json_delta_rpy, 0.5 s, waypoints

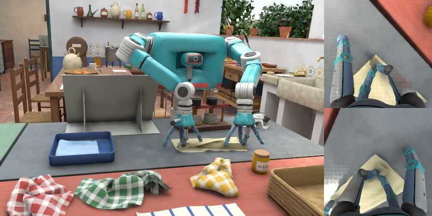R 540 -214 23, 9 -1 -100, -98 15 -9, 0, tips 0 -5 121, 75 0 122, 0 8 122, -75 0 122. L 603 27 29, 20 -4 -98, 97 -15 21, 0, tips 0 -1 123, 83 0 119, 0 -9 125, -76 0 122. Base. Camera 1489 -644 452, -91 32 -26, 32 95 4

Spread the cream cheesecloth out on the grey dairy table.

{"right": {"position": {"x": 0.1, "y": -0.3, "z": 0.1}, "rotation": {"roll": 0.1, "pitch": 0.9, "yaw": 0.0}, "grip": 0.23, "thumb": {"thumb_x": 0.0, "thumb_y": -15.4, "thumb_z": 2.0}, "index": {"index_x": 21.3, "index_y": 0.0, "index_z": -14.0}, "middle": {"middle_x": 0.0, "middle_y": 13.3, "middle_z": 2.0}, "ring": {"ring_x": -19.0, "ring_y": 0.0, "ring_z": -11.7}}, "left": {"position": {"x": 0.1, "y": 0.3, "z": 0.1}, "grip": 0.22, "thumb": {"thumb_x": 0.0, "thumb_y": 21.7, "thumb_z": 0.3}, "index": {"index_x": 12.1, "index_y": 0.0, "index_z": -9.1}, "middle": {"middle_x": 0.0, "middle_y": -10.4, "middle_z": -2.7}, "ring": {"ring_x": -18.5, "ring_y": 0.0, "ring_z": -11.3}}, "base": {"forward": 0.3, "left": 0.0, "turn_left": 0.0}}
